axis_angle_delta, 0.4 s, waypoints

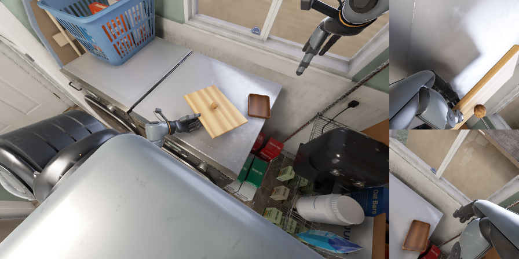R 603 -48 399, 0 0 -100, 100 0 0, 96, tips 17 -13 122, 29 106 123, 6 107 125, -18 107 121. L 439 215 86, 78 -56 29, -26 13 96, 8, tips 18 -33 123, 24 -58 125, 6 -57 124, -13 -53 121. Camera 105 12 671, 40 27 -88, 55 -84 -1

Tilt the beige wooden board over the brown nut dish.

right position: 0.0 0.0 0.0; rotation: 0.18 0.95 0.26 0.1
left position: 5.4 -6.7 -0.5; rotation: 0.62 0.23 -0.75 7.4; gripper: 0.0; thumb: 0.4 -3.3 -1.6; index: -0.2 2.2 -1.0; middle: 0.0 0.9 -0.5; ring: 0.0 0.3 -0.1
